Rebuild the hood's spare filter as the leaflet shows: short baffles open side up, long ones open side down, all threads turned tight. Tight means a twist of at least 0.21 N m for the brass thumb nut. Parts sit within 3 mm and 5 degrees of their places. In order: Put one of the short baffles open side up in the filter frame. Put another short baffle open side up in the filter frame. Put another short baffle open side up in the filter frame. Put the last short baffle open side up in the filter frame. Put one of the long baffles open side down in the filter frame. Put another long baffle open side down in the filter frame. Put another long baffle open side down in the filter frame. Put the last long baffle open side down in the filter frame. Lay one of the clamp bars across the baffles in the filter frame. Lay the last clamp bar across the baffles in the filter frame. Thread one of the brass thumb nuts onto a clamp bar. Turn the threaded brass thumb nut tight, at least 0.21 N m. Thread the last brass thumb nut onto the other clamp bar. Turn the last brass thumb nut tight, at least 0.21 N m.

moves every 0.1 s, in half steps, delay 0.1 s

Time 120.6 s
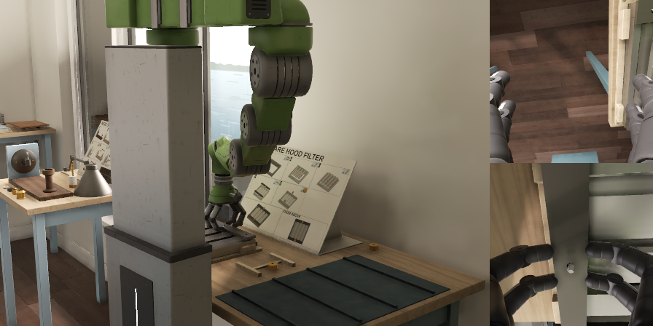C511 R484649718501600500420501440029t517476629i518521629m482522629r482477629e504576644 L430619756500600500549500413126t518574647i518426647m482426647r482574647e448578684

hold
R501502497t501509496i500485494m500484493r500516493
Rt500503498i500494498m500494498r500506498
Rt500499500i500500501m500500501r500500501
R500500496t500498500i500501500m500501500r500499500
Rt500498500i500502500m500502500r500499500
R501498497t500498500i500502499m500502499r500498499
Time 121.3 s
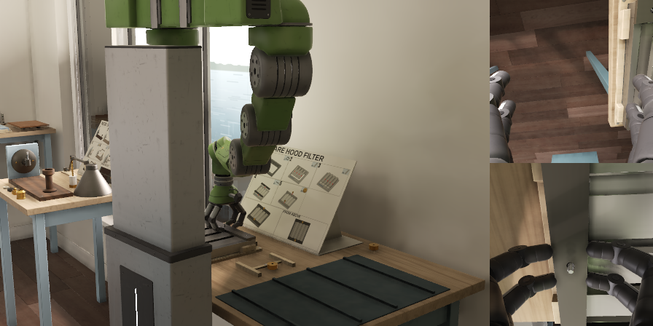C511 R484649718501600501420501440032t518475629i518523630m482523630r482476630e504576644 L430619756500600500549500413126t518574647i518426647m482426647r482574647e448578684

R501494497t499496501i500504500m500504500r500497500
R500486496t500497500m500504500r500497500
R502468495t500499500i500503500
R506452494t501500500i500503500r500498500
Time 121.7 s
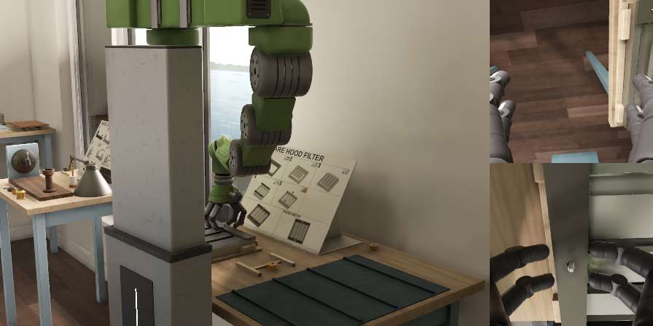C511 R484647718501600500420501440039t517471630i518526630m482527629r482473630e504576644 L430619756500600500549500413126t518574647i518426647m482426647r482574647e448578684

R534454490t501500501i500502501m500502501
R563468486498500501500i500502501r500499501
R568484483
R558494486
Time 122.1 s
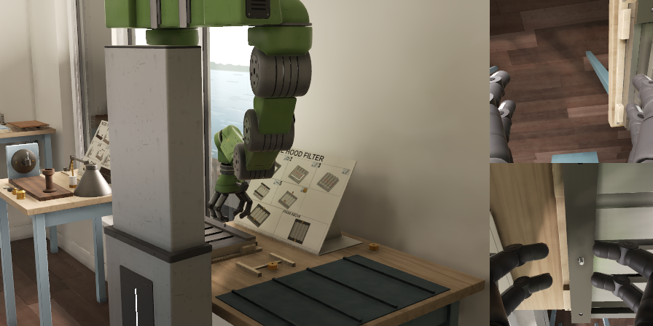C511 R493639717500600501420501440041t518471630i518528630m482529630r482471630e510580640 L430619756500600500549500413126t518574647i518426647m482426647r482574647e448578684

R534498490
hold
R499500498500500500500
hold
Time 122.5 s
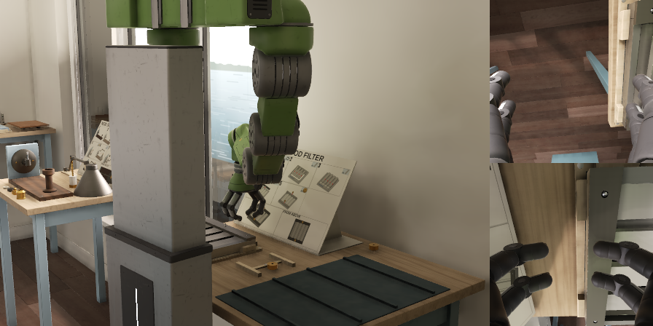C511 R499639715500600500420500440042t518471630i518529630m482529630r482471631e512580639 L430619756500600500549500413126t518574647i518426647m482426647r482574647e448578684

hold
hold
hold
R502498495
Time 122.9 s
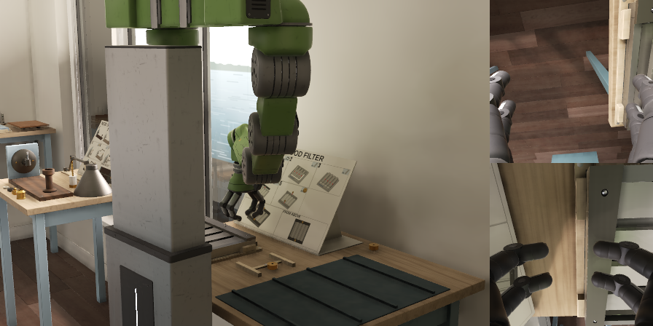C511 R499639716500600500420500440042t518471630i518529630m482529630r482471631e512580639 L430619756500600500549500413126t518574647i518426647m482426647r482574647e448578684

hold
R501500497
hold
hold
hold
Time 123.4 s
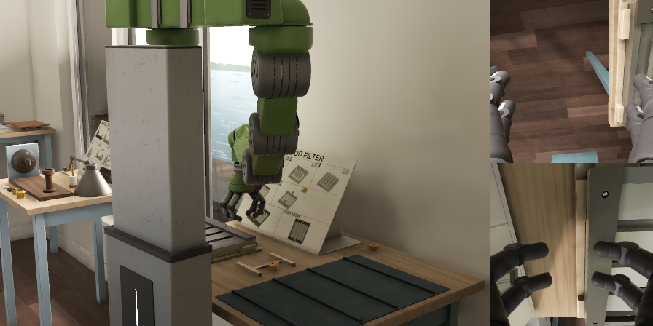C511 R499639715500600500420500440042t518471630i518529630m482529630r482471631e512581639 L430619756500600500549500413126t518574647i518426647m482426647r482574647e448578684

Rt500498502i500502502m500502502r500498502
Rt500490509i500511510m500511510r500489510
Rt500476516i500528516m500528516r500472516
Rt500462514i500534514m500534514r500466514
Ri500530508m500530508r500470507
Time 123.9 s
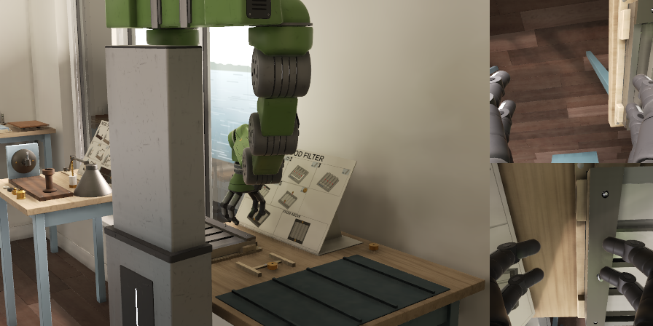C511 R499639715500600500420500440089t518448646i518553646m482553646r482447646e512581639 L430619756500600500549500413126t518574647i518426647m482426647r482574647e448578684

Rt500480501
Rt500491499i500511499m500511499r500489499
Ri500505499m500505499
hold
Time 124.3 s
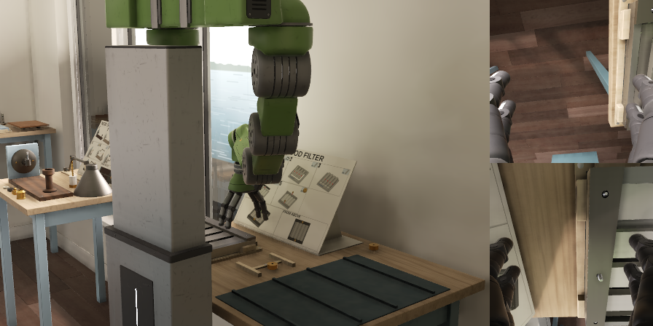C511 R499639715500600500420500440126t518427647i518573647m482573647r482427647e512581639 L430619756500600500549500413126t518574647i518426647m482426647r482574647e448578684

R501490497t500509500i500495500m500495500r500507500
R501478497t500513500i500489500m500489500r500512500
R512474489500502500500t500512500i500489500m500489500r500512500
R533478473500506500500t500508499i500490499m500490499r500511499
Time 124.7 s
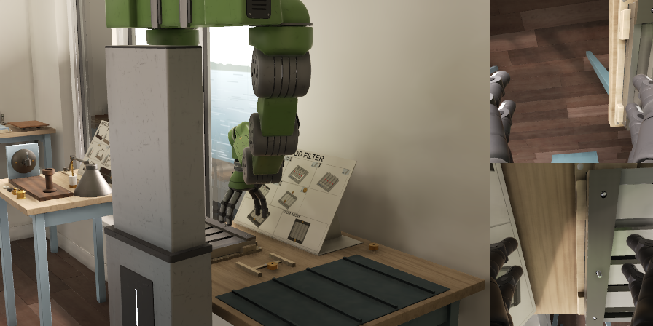C511 R500635715500600500420500441110t518438647i518564647m482564647r482437647e512581638 L430619756500600500549500413126t518574647i518426647m482426647r482574647e448578684

R556490453500510500500t500505500i500490500m500490500r500511500
R576498439500514500500t500504500i500489500m500489500r500511500
R587504431498516501500t500505500i500489500m500488500r500512500
R591506429497516499500t500506500i500489500m500489500r500512500
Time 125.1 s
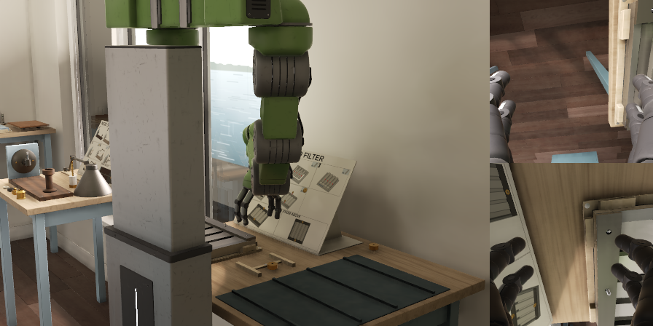C511 R515634703499600501414500449091t518444647i518552647m482552647r482449647e519587627 L430619756500600500549500413126t518574647i518426647m482426647r482574647e448578684

R592506431499516498500t500507500i500489500m500489500r500512500
R590506432499514498500t500508500i500489500m500489500r500511500
R589506430497514499500t500508500i500495500m500495500r500505500
R591504429497516499500t500509500i500495500m500495500r500504500
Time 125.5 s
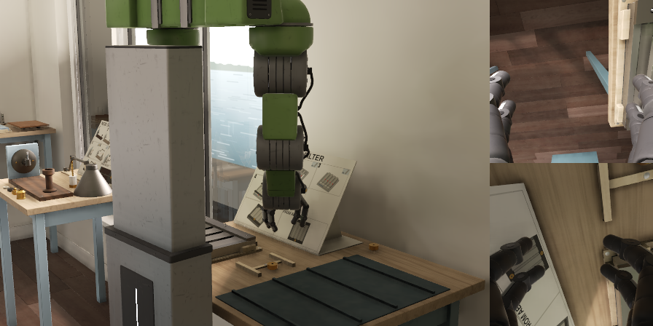C511 R534636689499600501409500458070t518454647i518540647m482540647r482462647e525592614 L430619756500600500549500413126t518574647i518426647m482426647r482574647e448578684

R591504429499516498500t500509500i500496500m500497500
R592506431499516498500t500499500i500497500r500503500
R593506432497516499500t500505499i500487498m500487498r500512498
R594506434497516499500t500502500i500499500m500499500r500501500
